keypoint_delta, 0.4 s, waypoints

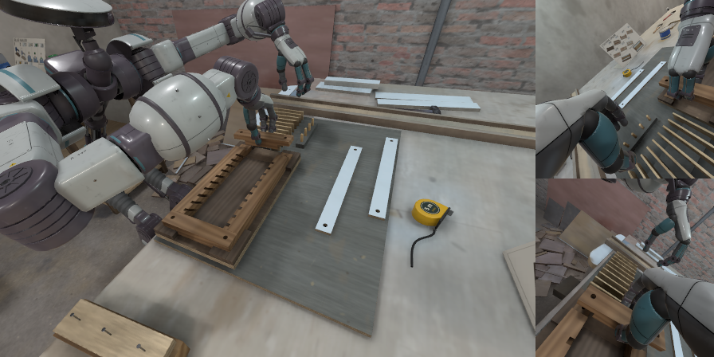R -48 411 698, 4 100 -2, 44 0 90, 34, tips 22 29 153, 30 83 155, 6 84 154. L 64 340 891, 0 100 1, -70 0 72, 54, tips 21 -21 153, 29 -95 155, 6 -95 154. Base. Camera 525, -5 65 76, 100 8 0

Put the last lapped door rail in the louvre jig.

R499514503506501515492500488t504535488i499475492m500488495 L500500499t500501500i500500500m500500500 B500500500
